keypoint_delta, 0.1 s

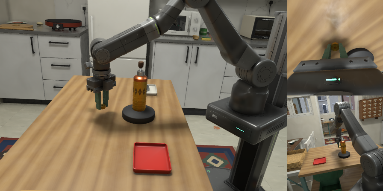R -143 400 819, 1 100 0, 60 -1 80, 25. Camera 452, 2 39 92, 100 -6 0

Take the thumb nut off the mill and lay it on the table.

R499511501514500519483501479
